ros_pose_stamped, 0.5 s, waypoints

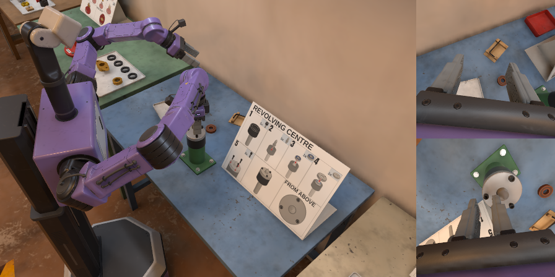R 458 1 1012, 0 0 -100, 5 100 0, 22. L 529 314 1101, 75 -15 -65, -19 -98 0, 68. Base. Camera 282 -899 1883, 17 68 -71, 97 -25 -1
right_pose: {position: {x: 0.4579, y: 0.0008, z: 1.0124}, orientation: {x: -0.023, y: -1.000, z: 0.001, w: 0.001}}
right_gripper: {position: 0.0225}
left_pose: {position: {x: 0.5290, y: 0.3145, z: 1.1015}, orientation: {x: 0.903, y: -0.087, z: 0.418, w: 0.041}}
left_gripper: {position: 0.0676}
base: {forward: 0.0000, left: 0.0000, turn_left: 0.000}

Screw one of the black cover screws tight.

right_pose: {position: {x: 0.4579, y: 0.0008, z: 0.9944}, orientation: {x: 0.084, y: -0.997, z: 0.001, w: 0.001}}
right_gripper: {position: 0.0150}
left_pose: {position: {x: 0.5288, y: 0.3138, z: 1.1020}, orientation: {x: 0.903, y: -0.087, z: 0.418, w: 0.041}}
